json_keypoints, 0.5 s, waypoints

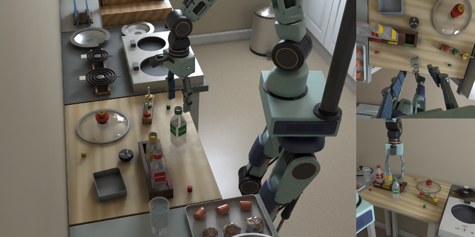R 392 61 1055, 0 1 -100, 59 -81 -1, 76. Base. Camera 378 1264 1972, 1 -77 -64, -100 -1 0
{"arm": {"points": [391.9, 59.7, 1175.5, 363.7, 99.7, 1055.8, 420.5, 21.9, 1055.2]}, "base": [0.0, 0.0, 0.000]}

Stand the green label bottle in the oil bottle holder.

{"arm": {"points": [392.6, 59.2, 1061.3, 363.4, 98.2, 941.6, 422.5, 22.2, 941.1]}}
